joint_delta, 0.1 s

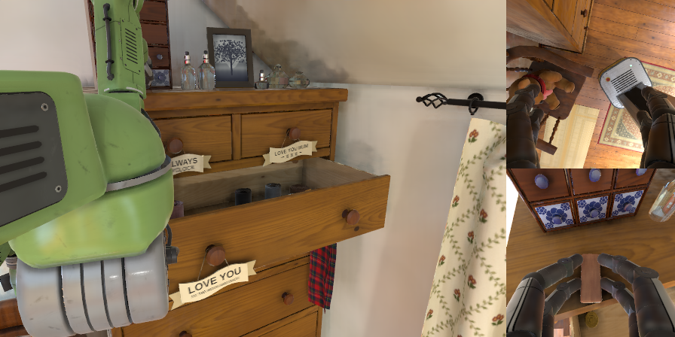R joints -31 64 65 27 49 -133 138, 623 139 1589, 65 40 -64, 52 -85 0, 17, tips 19 -17 146, 18 17 146, -18 19 147, -18 -19 147. L joints 3 -61 79 105 110 163 160, 335 211 1087, 10 -6 -99, -56 -83 -1, 126, tips 18 74 147, 18 -74 147, -18 -74 147, -18 74 147. Torso joints 841. Camera -129 -388 1608, 93 25 -28, 26 -96 1

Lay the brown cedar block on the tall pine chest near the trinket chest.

R500500500501500500500512t500492500i500508500m500484492r500516492
